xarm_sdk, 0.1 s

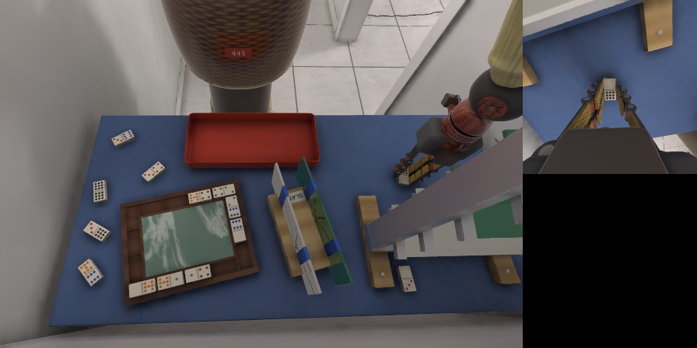R 460 395 788, 0 0 -100, -24 -97 0, 24. Base. Camera 719 15 1374, -41 5 -91, 5 100 4
arm.set_servo_cartesian([460.3, 395.1, 788.1, -179.9, -0.1, -13.8])
arm.set_gripper_position(157)
base.move(0.0, 0.0, 0.0)

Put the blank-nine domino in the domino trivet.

arm.set_servo_cartesian([460.4, 395.0, 808.1, -180.0, 0.0, -13.8])
arm.set_gripper_position(93)
base.move(-0.1, -0.2, 0.0)
